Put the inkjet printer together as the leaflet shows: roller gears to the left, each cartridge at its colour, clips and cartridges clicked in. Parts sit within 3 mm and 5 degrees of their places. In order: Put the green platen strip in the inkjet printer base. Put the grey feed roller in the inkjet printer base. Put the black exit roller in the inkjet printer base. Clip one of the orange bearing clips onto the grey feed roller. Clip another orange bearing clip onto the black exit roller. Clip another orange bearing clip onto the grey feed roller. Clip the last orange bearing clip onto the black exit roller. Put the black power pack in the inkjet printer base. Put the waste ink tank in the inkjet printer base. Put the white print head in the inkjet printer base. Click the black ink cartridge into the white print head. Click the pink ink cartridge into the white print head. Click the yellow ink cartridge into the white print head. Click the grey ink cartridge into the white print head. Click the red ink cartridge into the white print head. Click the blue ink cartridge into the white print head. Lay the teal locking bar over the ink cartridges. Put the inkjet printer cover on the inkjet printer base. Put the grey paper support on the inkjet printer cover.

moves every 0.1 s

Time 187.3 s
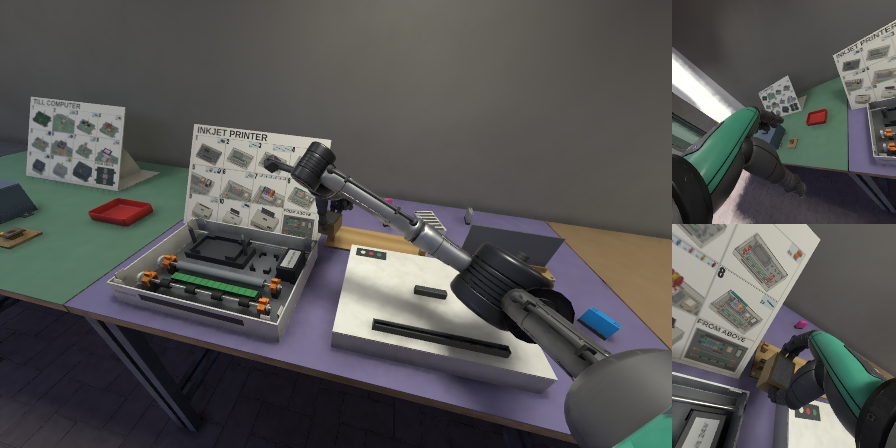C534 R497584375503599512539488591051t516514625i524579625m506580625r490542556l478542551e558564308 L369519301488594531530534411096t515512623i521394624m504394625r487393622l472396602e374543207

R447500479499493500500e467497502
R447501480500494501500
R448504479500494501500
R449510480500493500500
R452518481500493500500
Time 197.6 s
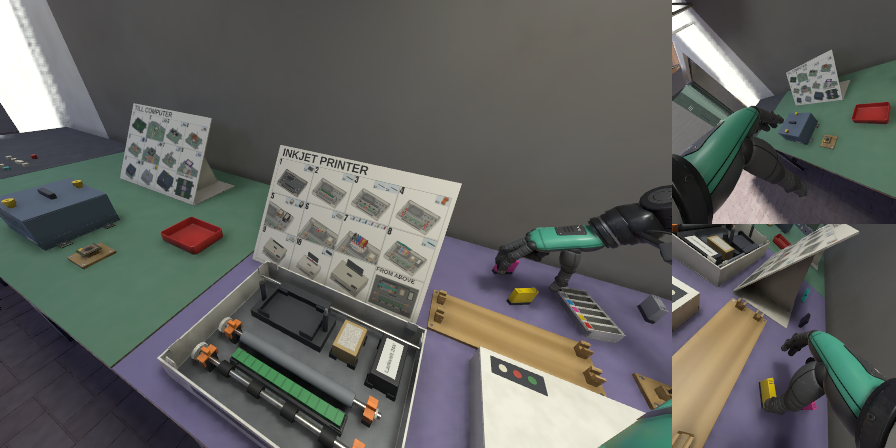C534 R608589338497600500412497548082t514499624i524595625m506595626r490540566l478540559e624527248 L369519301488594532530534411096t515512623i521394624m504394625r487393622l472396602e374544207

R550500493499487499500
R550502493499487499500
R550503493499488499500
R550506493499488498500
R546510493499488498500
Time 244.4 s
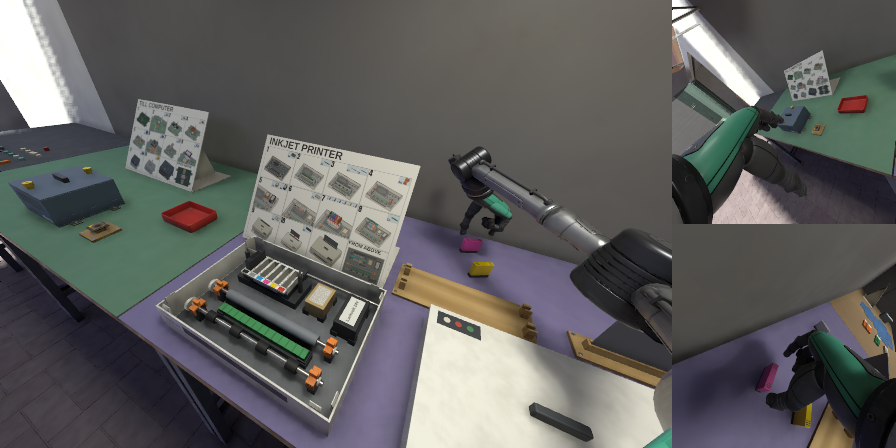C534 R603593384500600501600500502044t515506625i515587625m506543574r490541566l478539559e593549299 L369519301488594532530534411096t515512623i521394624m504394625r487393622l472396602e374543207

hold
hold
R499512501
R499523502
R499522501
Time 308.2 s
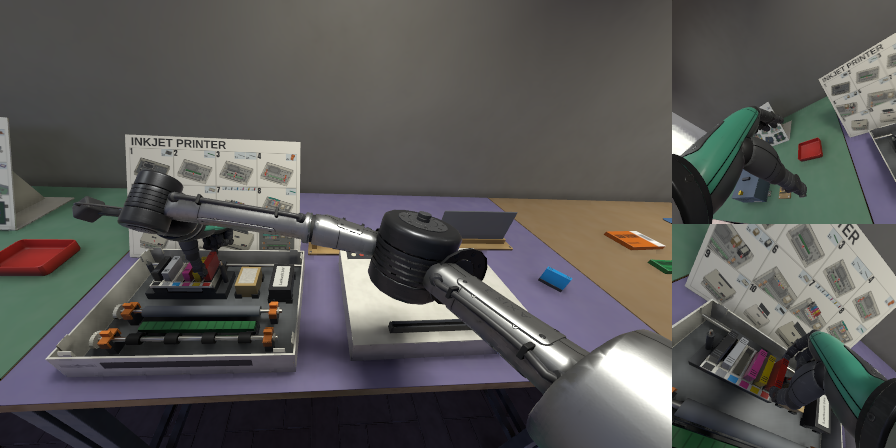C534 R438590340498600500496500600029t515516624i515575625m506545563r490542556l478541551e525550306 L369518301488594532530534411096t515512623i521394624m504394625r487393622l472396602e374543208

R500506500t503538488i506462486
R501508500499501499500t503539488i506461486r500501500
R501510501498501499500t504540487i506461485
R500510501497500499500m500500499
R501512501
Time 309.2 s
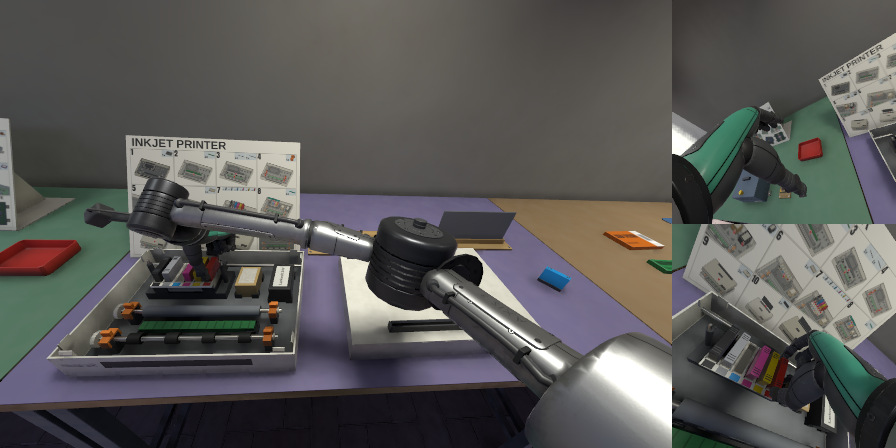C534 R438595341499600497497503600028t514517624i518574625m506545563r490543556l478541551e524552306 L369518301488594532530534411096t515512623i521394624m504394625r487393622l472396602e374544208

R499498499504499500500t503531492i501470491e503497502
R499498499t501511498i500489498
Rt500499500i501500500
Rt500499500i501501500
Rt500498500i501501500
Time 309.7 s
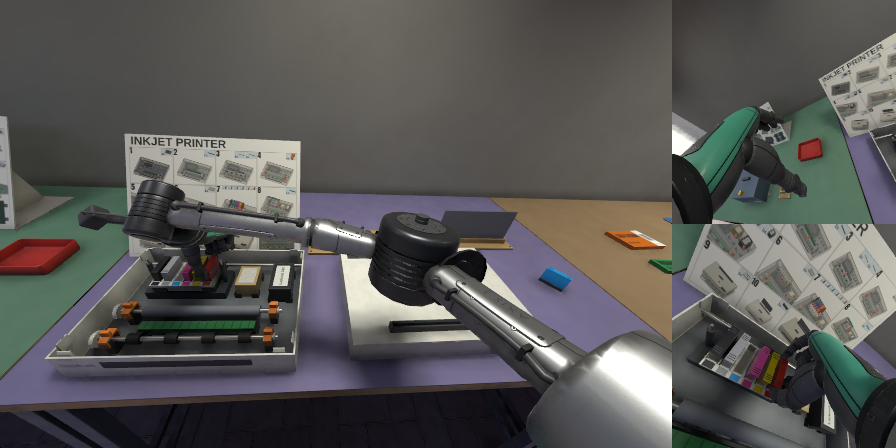C534 R438594340499600500496500600032t514514624i518577625m506545563r490543556l478541551e525551306 L369518300488594532530534411096t515512623i521394624m504394625r487393622l472396602e374543208

Rt500498500i500501500
Rt500494500i500505500m500499502r500499501l500499501
R500498500t500495500i498507500m500499506r500500503l501498503
Rt501498500i498505500r500498506l500498505
Rt501501500i498501500m500500506r500499503l500499503
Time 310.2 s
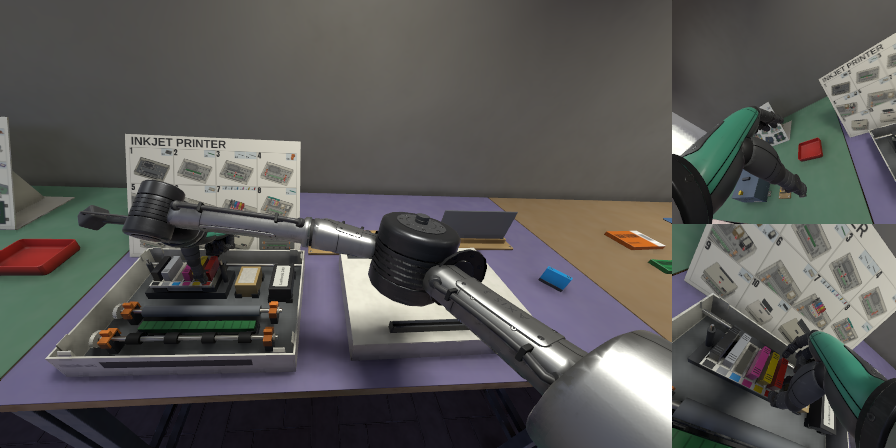C534 R438594340499600500496500600039t514510624i516584625m506544568r490542561l478539555e525551306 L369518300488594532530534411096t515512623i521394624m504394625r487393622l472396602e374543208

Rm500500506r500497504l500500502
Ri499499500r500498503l501500502
Rm500500503
Rr500500502
Rm500500501l500500502
R500498499r500501501
R500489499r500501501l500500502
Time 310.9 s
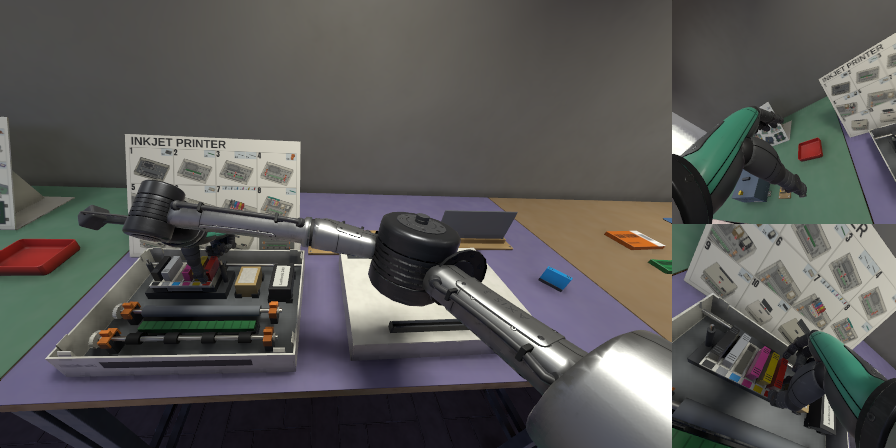C534 R438594340499600500496500600037t515511624i515583625m506544574r490540565l479539558e525551306 L369518300488594532530534411096t515512623i521394624m504394625r487393622l472396602e374543208

R503478500
R515467501500499500500r500500501
R529464501500497500500t500497500i500503500
R543471502500495500500t500495500i500505500
R552482504500495500500e553497511
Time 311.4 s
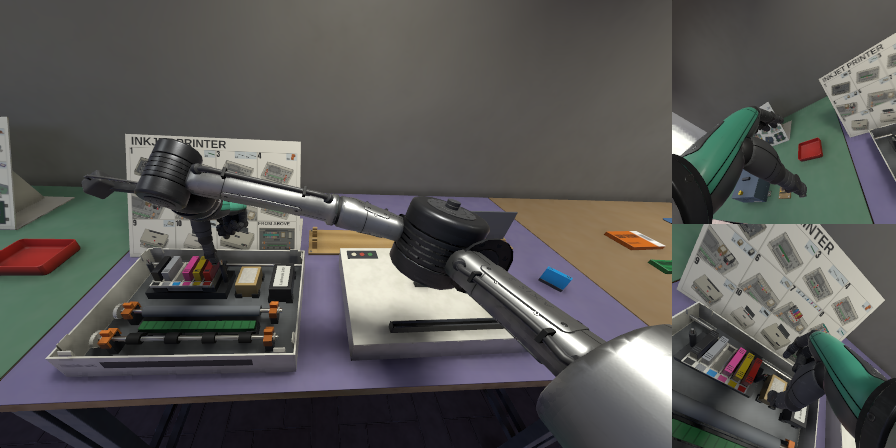C534 R449579341498600501492499600041t515509624i515585625m506544574r490540566l479539559e536546310 L369518300488594532530534411096t515512623i521394624m504394625r487393622l472396602e374543208

R556491504499495500500e558500507
R557495504499495500500e559503502
R558498503499495499500e559505497
R558499503499495499500e559504492
R557500503499496499500e557503488
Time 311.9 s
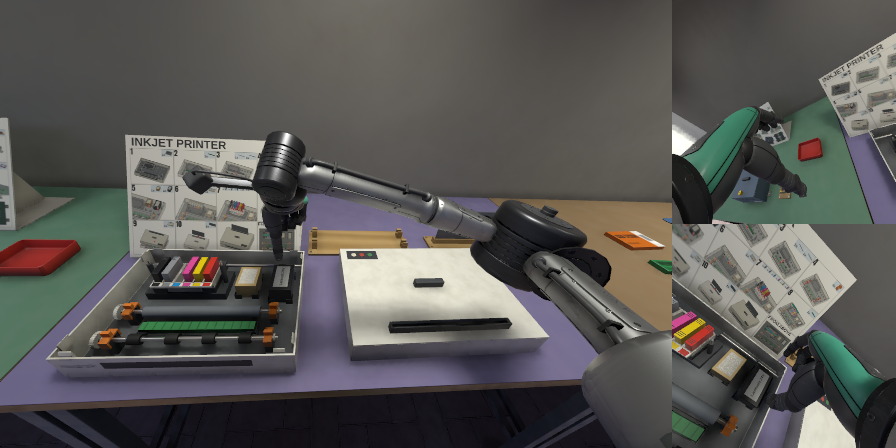C534 R478577343498600501483499599045t515506624i515587625m506544574r490540566l479539559e566547310 L369518301488594532530534411096t515512623i521394624m504394625r487393622l472396602e374543208

R558501503499496499500e559502482
R557500504499495500500e557500477
R557499504500495500500e556497472
R557499503500495499500
R557499503499495499500
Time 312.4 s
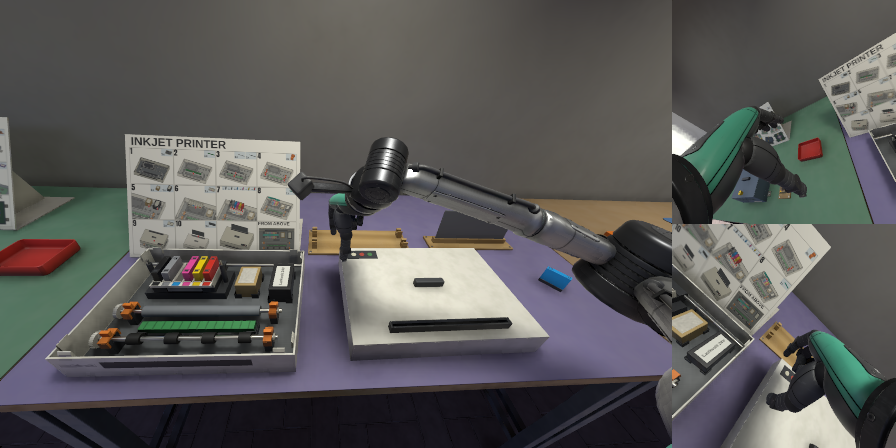C534 R507577344498600501475499597045t515506624i515587625m506544574r490540566l479539559e595546298 L369518300488594532530534411096t515512623i521394624m504394625r487393622l472396602e374543208

R557499504499495500500
R557500504500496500500
R557499503500496500500
R557499503499495500500
R557499504499495500500
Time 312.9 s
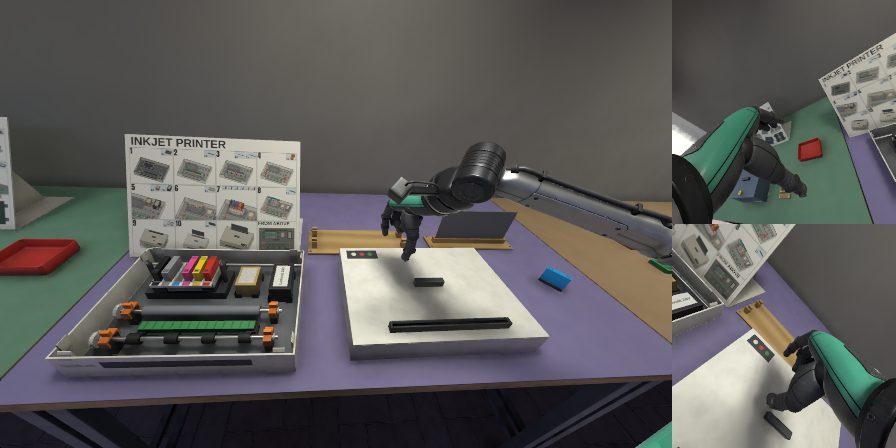C534 R534577346498600500468499595045t515506624i515587625m506544574r490540566l479539559e616540275 L369518300488594532530534411096t515512623i521394624m504394625r487393622l472396602e374543208

R557499504500496500500
R557499503500496500500
R557499503500495500500
R557500503500495499500e508491469
R557500504500495499500e506497474
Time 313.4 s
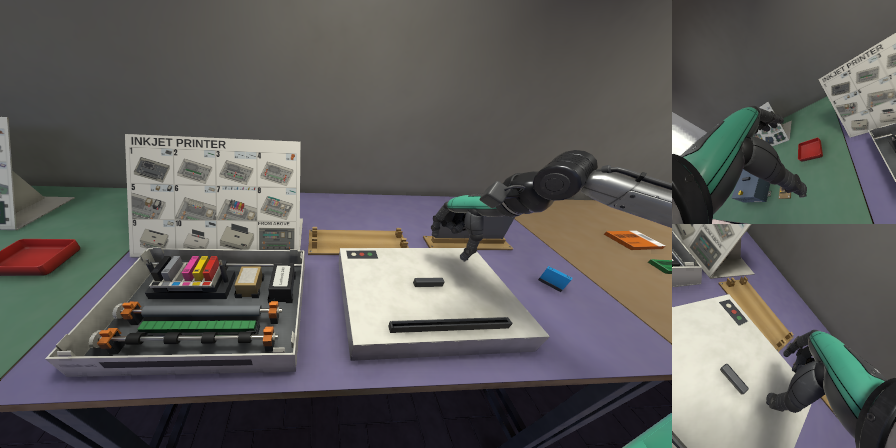C534 R566577348498600500459499591045t515506624i515587625m506544574r490540566l479539559e623533255 L369518300488594532530534411096t515512623i521394624m504394625r487393622l472396602e374543208

R557499504500495500500
R557499504499496500500
R557500503499496499500
R557500503500495499500
R557499503500495500500
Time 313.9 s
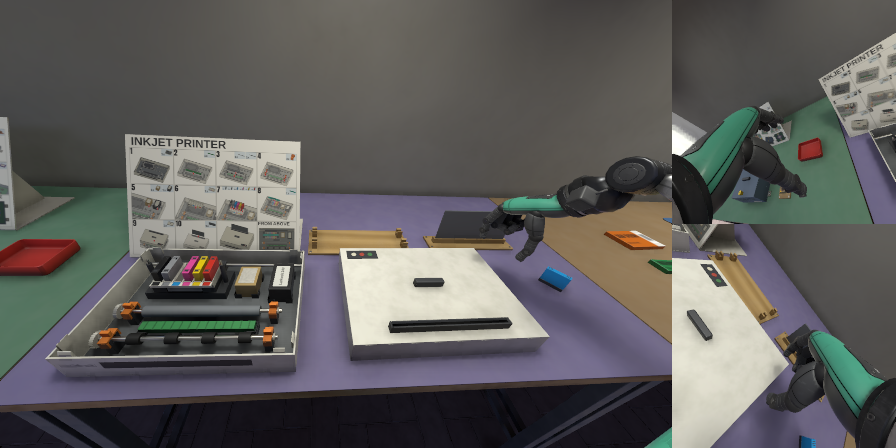C534 R596578350498600500452500588045t515506624i515587625m506544574r490540566l479539559e624532248 L369518300488594532530534411096t515512623i521394624m504394625r487393622l472396602e374543208

R556499503500495500500
R556501504500495499500
R556503504500495499500
R556506503500495500500
R554511503500495500500
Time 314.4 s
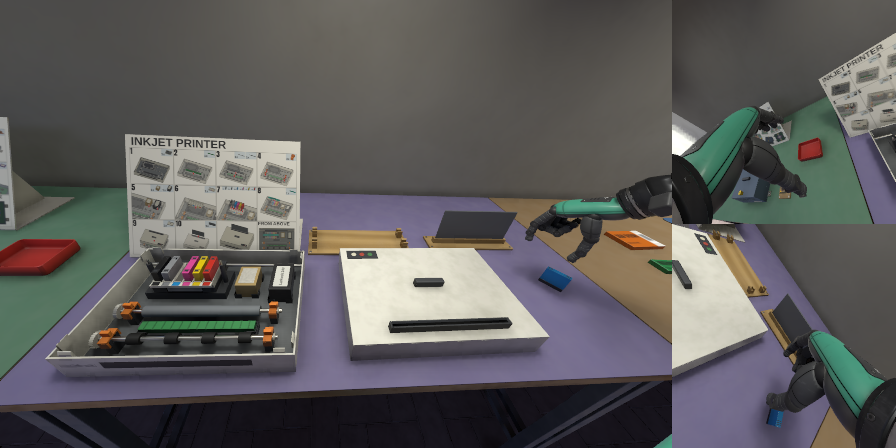C534 R625579352498600500444499583045t515506624i515587625m506544574r490540566l479539559e624534253 L369518300488594532530534411096t515512623i521394624m504394625r487393622l472396602e374543208

R549521503500496499500
R541530503500496499500
R525531502500497499500
R511526500500498499500
R503514499
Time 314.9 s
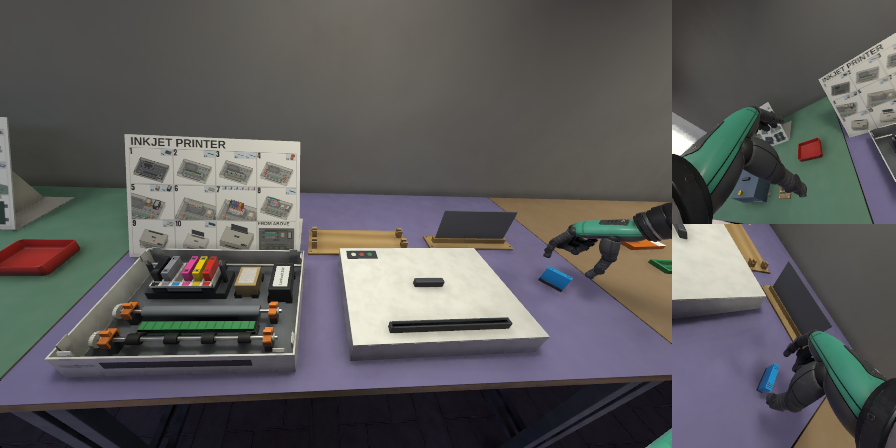C534 R642593353498600500439499579045t515506624i515587625m506544574r490540566l479539559e621538263 L369518300488594532530534411096t515512623i521394624m504394625r487393622l472396602e374543208

R500504500500500499500
R500499500
hold
hold
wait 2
R499498499
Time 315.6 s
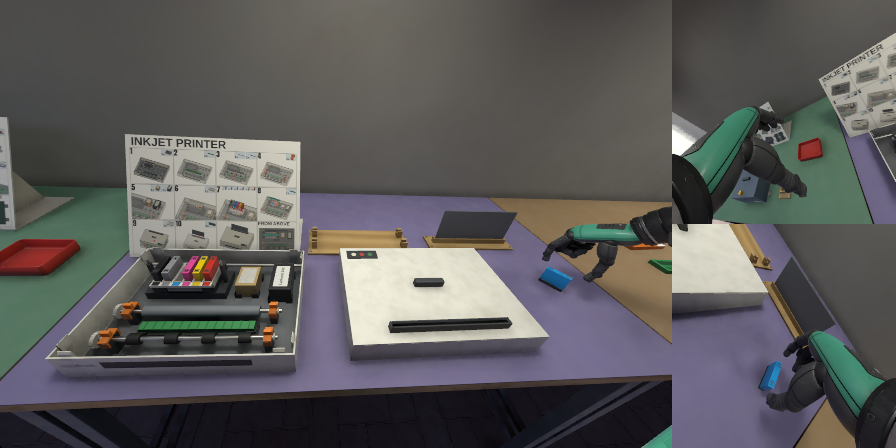C534 R642594353499600500439500579045t515506624i515587625m506544574r490540566l479539559e621538264 L369518300488594532530534411096t515512623i521394624m504394625r487393622l472396602e374543208

hold
hold
hold
R500509501
R500518503500500501500
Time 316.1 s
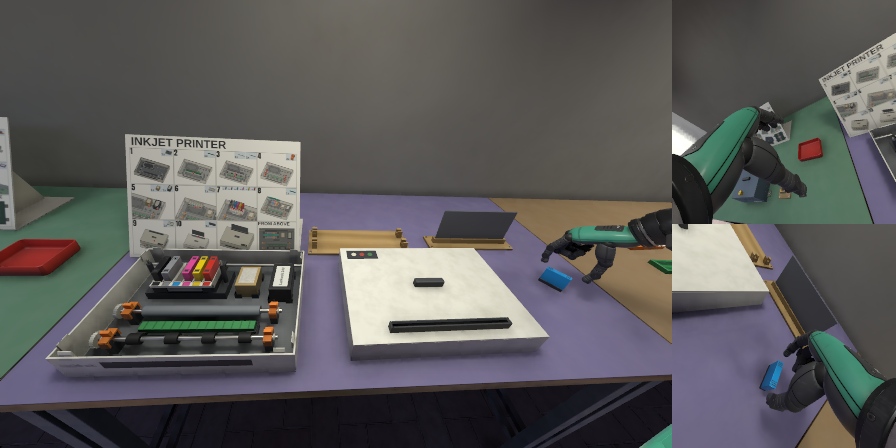C534 R642596353499600500439500579045t515506624i515587625m506544574r490540566l479539559e621538264 L369518300488594532530534411096t515512623i521394624m504394625r487393622l472396602e374543208

R500518503
R501510501
R500503500
hold
hold
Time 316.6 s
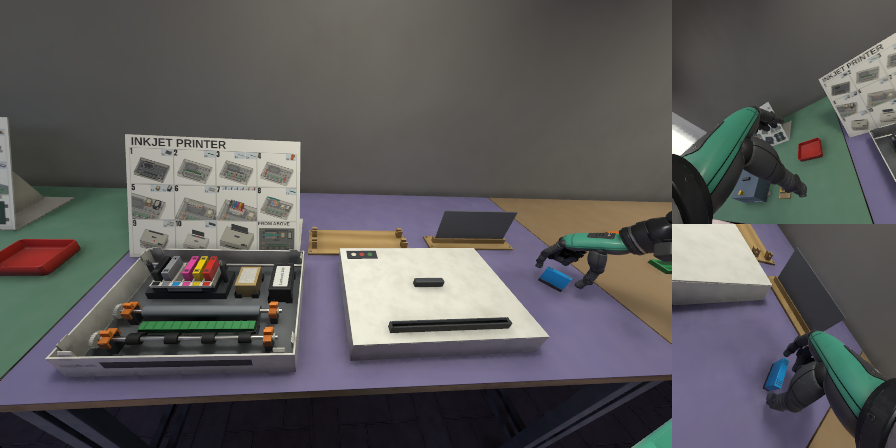C534 R642600354498600500439499579045t515506624i515587625m506544574r490540566l479539559e620539266 L369518300488594532530534411096t515512623i521394624m504394625r487393622l472396602e374543208

Rt500504500i500497500
Rt500506500i500495500
Rt500506500i500495500
R500499499t500505500i500495500
Rt500504500i500495500
Rt500503500i500495500
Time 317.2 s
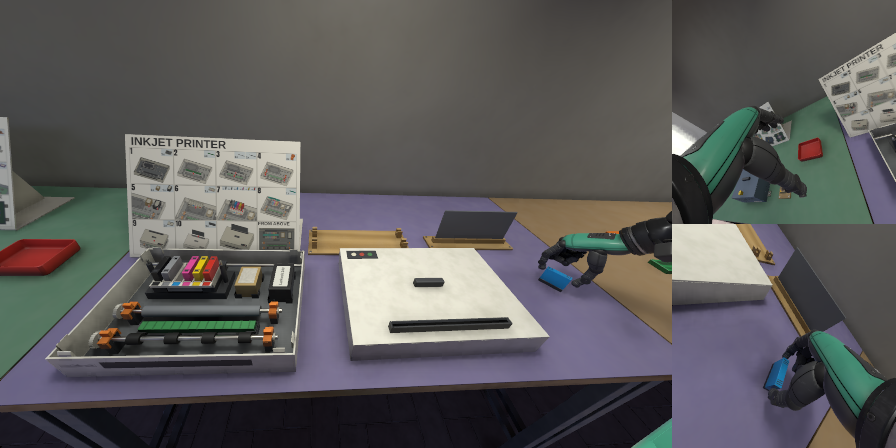C534 R642600354498600500439499579034t515513624i515580625m506544574r490540566l479539559e620539265 L369518300488594532530534411096t515512623i521394624m504394625r487393622l472396602e374543208

Rt500503500i500495500
Rt500504500i500495500
Rt500500501i500499500
Rt501507499i501493499m500500499r500500499l500500499
Rt501514498i501486498m500500497r500500497l500500497
Rt502519496i502482496l501500497
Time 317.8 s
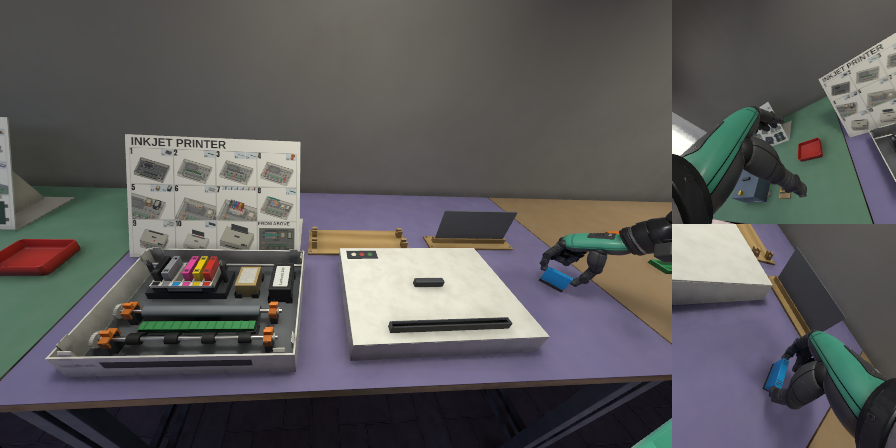C534 R642601353498600500439499579029t515516624i515576625m506544572r490540564l479539558e620539265 L369518300488594532530534411096t515512623i521394624m504394625r487393622l472396602e374543208

Rt501518497m500500497r500500497
Rt501519497i502480496m500500497r500500497l501501498
Rm500500497l500500498
Rm500500497r500500497l500500498
Rt501520496m500500497r500500497l500500498
R499495500
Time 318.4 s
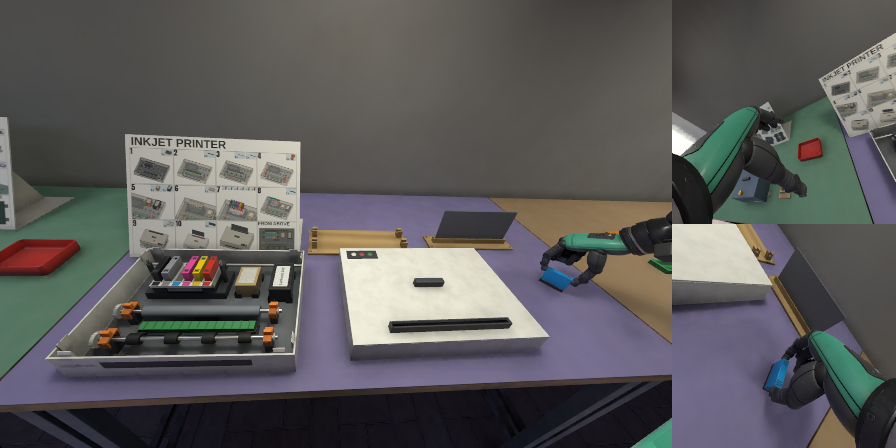C534 R642601353498600500439499579029t515516624i515575625m506544568r491540560l479539554e620539265 L369518300488594532530534411096t515512623i521394624m504394625r487393622l472396602e374543208

R496476500500501500500i502481496m500500497r499501497l500501498
R491455499500503500500
R480448498500504500500
R467453497500504500500m500501498r500501499l500501499
R455465497500504500500e506495476
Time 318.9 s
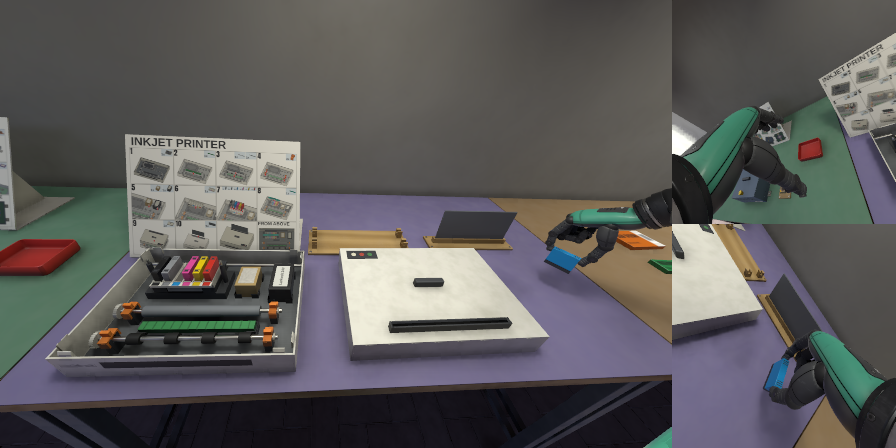C534 R634582353498600500443499582029t515516624i515576625m506544564r490541557l478541552e623535257 L369518300488594532530534411096t515512623i521394624m504394625r487393622l472396602e374543208

R448476497500505501500e505498479
R444486497500505501500r500502499
R442493496500504501500
R441496496500504501500
R441498497500504501500
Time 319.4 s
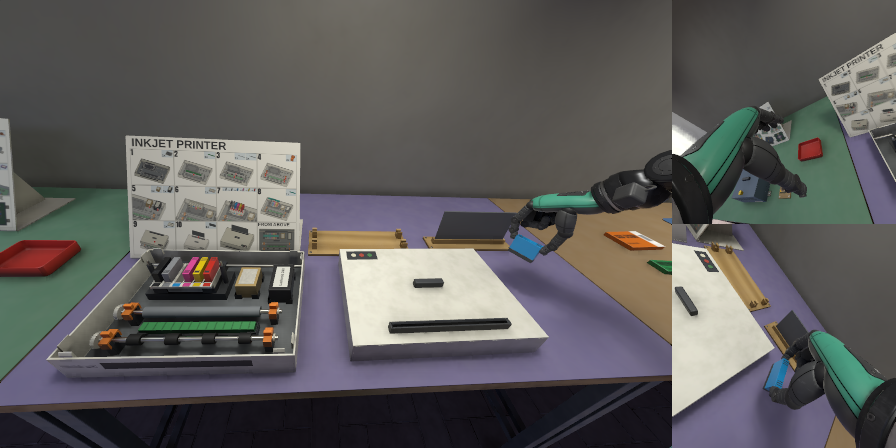C534 R605576351498600500450499586029t515516624i515576625m506545563r490543556l478541551e624534249 L369519301488594531531534411096t515512623i521394624m504394625r487393622l472396602e374544208

R442498496500505500500
R441498496500505500500
R441498496500504501500
R441499496500504501500
R441499497500504501500
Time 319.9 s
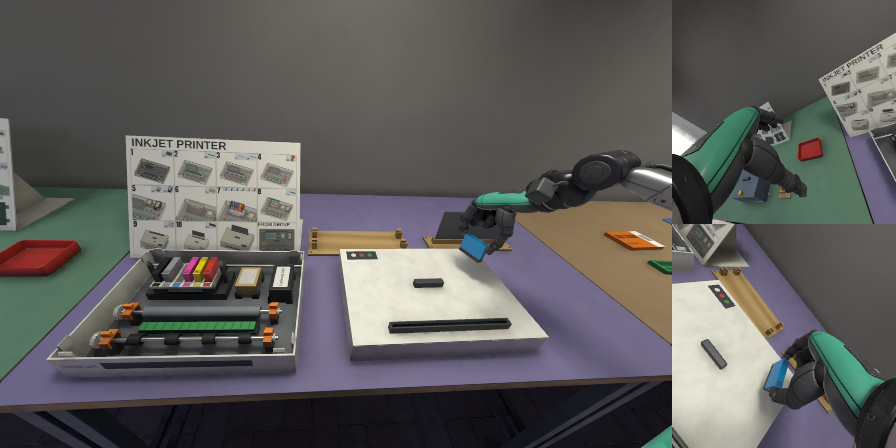C534 R575576349498600500457500590029t515516624i515576625m506545563r490543556l478541551e624533253 L369519301488594532530534411096t515512623i521394624m504394625r487393622l472396602e374544208

R441499496500505501500
R441498496500505501500
R441498496501505500500
R441499496500504500500
R441499496500504500500
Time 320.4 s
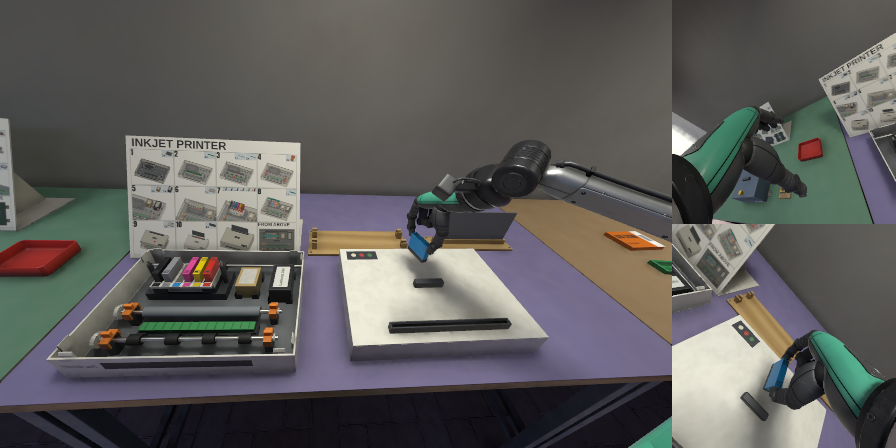C534 R547576347498600500464499593029t515516624i515576625m506545563r490543556l478541551e618538270 L369519301488594532530534411096t515512623i521394624m504394625r487393622l472396602e374544208

R441498496500505500500
R441498496501505500500e468514546
R441498496500504501500
R441498496500504500500
R441499496500505500500
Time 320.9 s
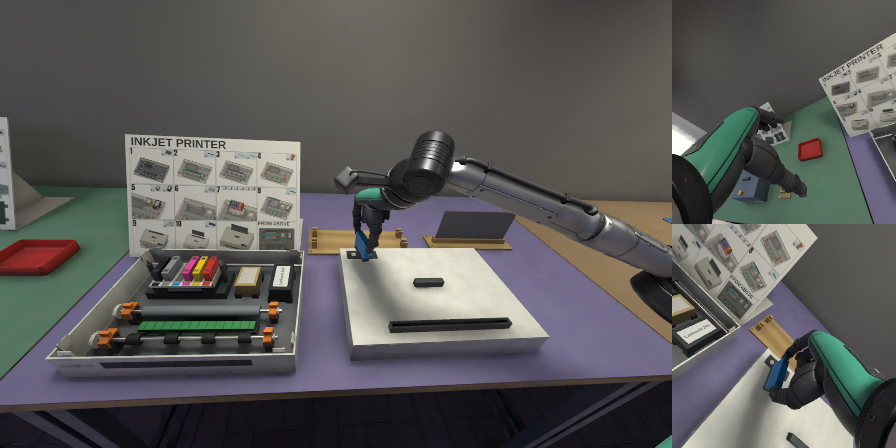C534 R514575345498600500472500596029t515516624i515576625m506545563r490543556l478541551e600545294 L369518300488594532530534411096t515512623i521394624m504394625r487393622l472396602e374543208

R441499496501505500500
R442499495500504500500e448504530
R442499495500504500500e445500526
R442498495501504500500e443499521
R441499495501504500500e441500516
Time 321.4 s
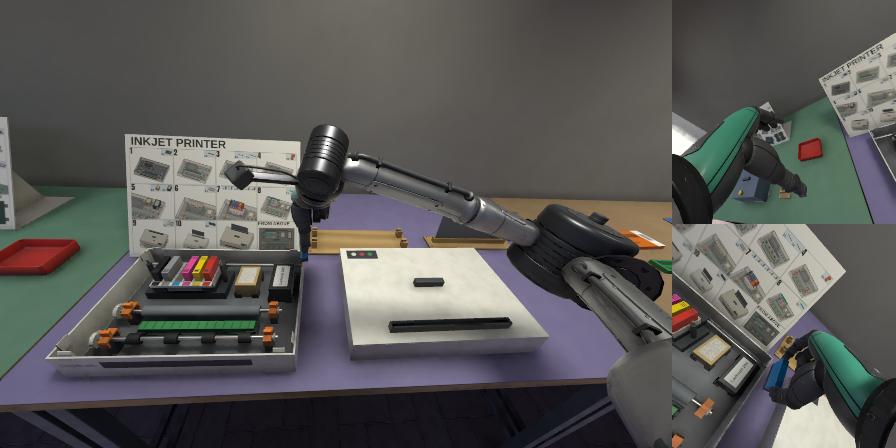C534 R483575343499600500480500598029t515516624i515576625m506545563r490543556l478541551e572547309 L369518300488594531530534411096t515512623i521394624m504394625r487393622l472396602e374543208

R441498496501504501500e440498510
R442499496500505501500e440497505
R442498495500505500500e440495500
R442499495501504500500e440495495
R442500496501504501500e441494490
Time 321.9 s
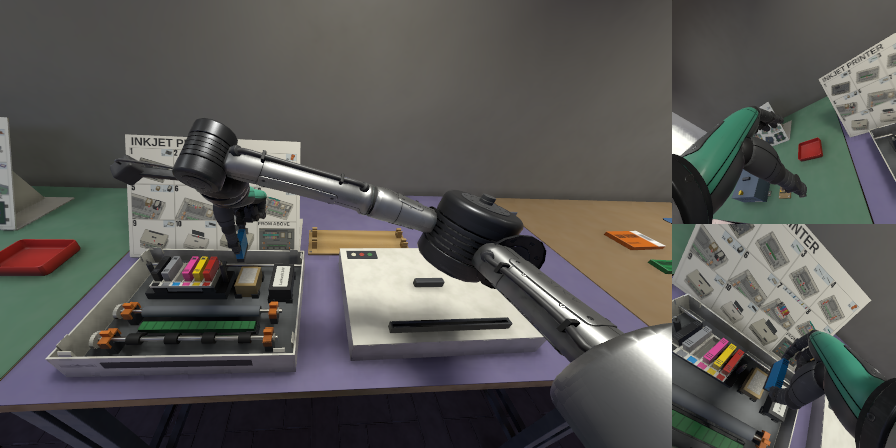C534 R453575341499600500488500599029t515516624i515576625m506545563r490543556l478541551e540545311 L369518301488594531530534411096t515512623i521394624m504394625r487393622l472396602e374543208

R442501496501504501500
R442504496500504501500e441488479
R445507496500504501500e444482474
R461511498501504501500e460486478
R478513499e478497486
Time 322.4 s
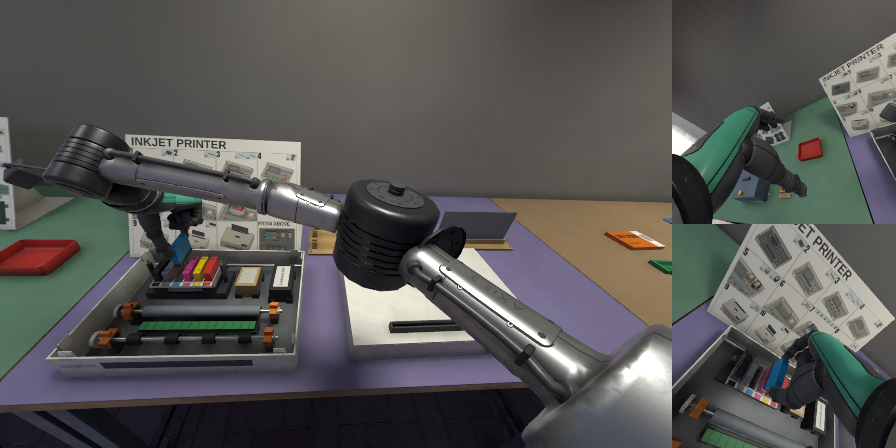C534 R427578339499600500495500600029t515516624i515576625m506545563r490543556l478541551e512538300 L369518301488594531530534411096t515512623i521394624m504394625r487393622l472396602e374543208

R492510501
Rt503520496
R501500501
hold
hold
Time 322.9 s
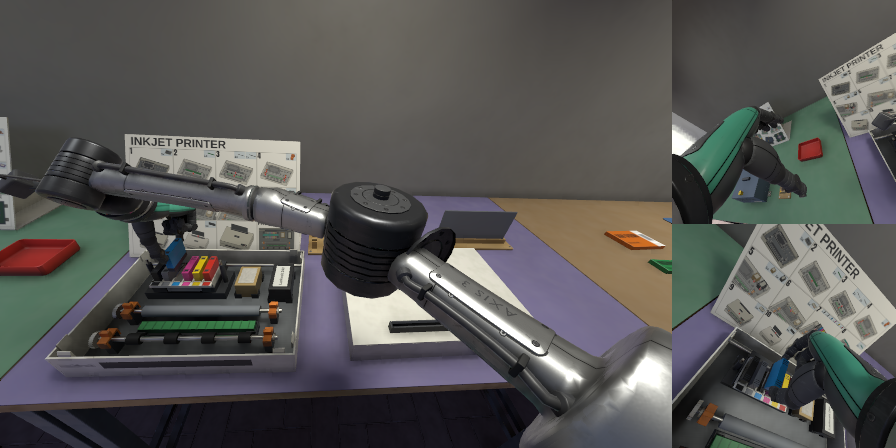C534 R423581339498600501496499600029t516516624i515576625m506545563r490543556l478541551e509538299 L369518300488594532530534411096t515512623i521394624m504394625r487393622l472396602e374543208

hold
hold
R500499501
Rt500520496
hold
hold
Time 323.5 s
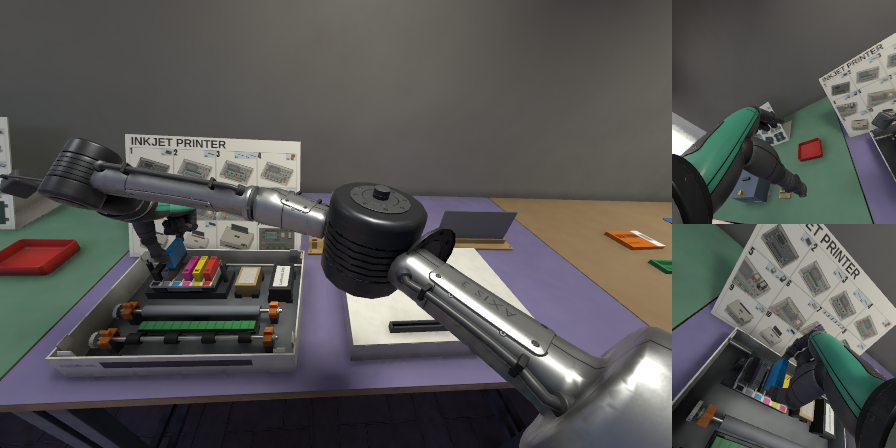C534 R423582339498600501496499600029t515516624i515576625m506545563r490543556l478541551e509538299 L369518300488594532530534411096t515512623i521394624m504394625r487393622l472396602e374543208

R501500500
R501502500
R501504500500500499500
R501504500
R500505500
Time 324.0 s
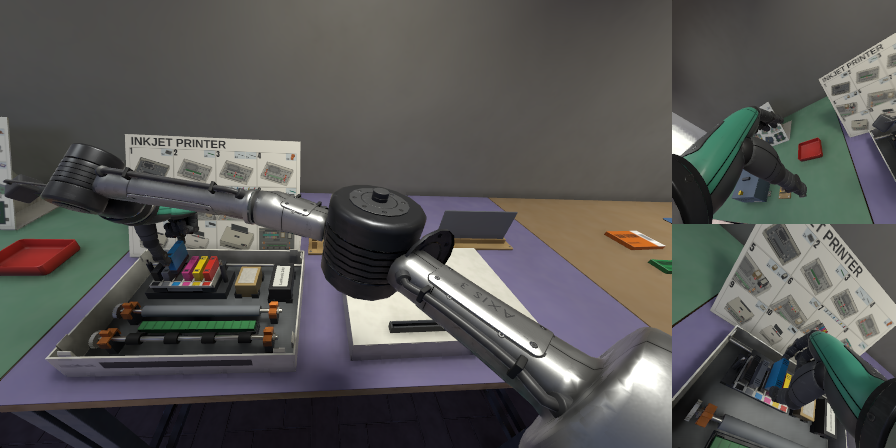C534 R423583339499600500496500600029t515517624i515576625m506545563r490543556l478541551e509539299 L369518300488594532530534411096t515512623i521394624m504394625r487393622l472396602e374543208

R500505500499500500500
R501505500499499499500
R501504500
R501505500
R501505500
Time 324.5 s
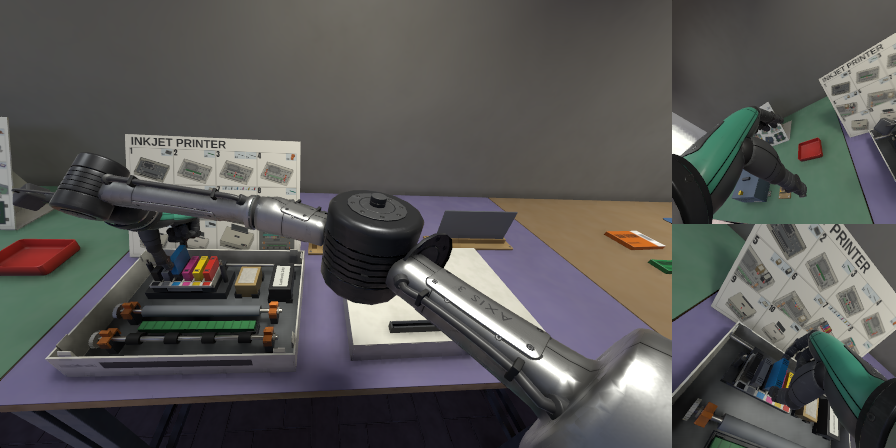C534 R423586339500600500495500600029t515517624i515576625m506545563r490543556l478541551e509541298 L369518300488594532530534411096t515512623i521394624m504394625r487393622l472396602e374543208

R501505500
R500504500
R500504500
R500505500
R500504500
